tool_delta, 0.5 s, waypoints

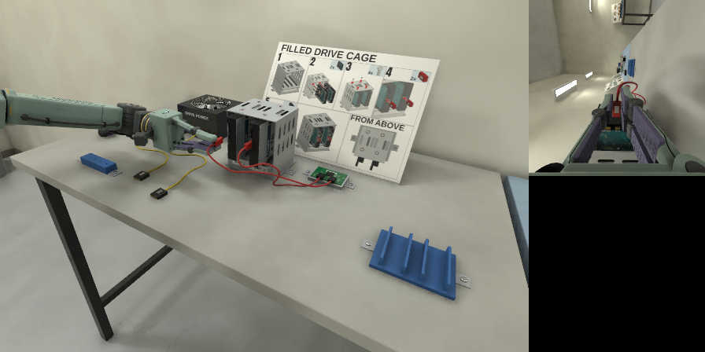R -109 269 582, 86 0 -50, -1 100 -2, 12. Base. Camera 368, 2 51 86, 100 -4 0

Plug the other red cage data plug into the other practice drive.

R483503500500499500496 B500500500
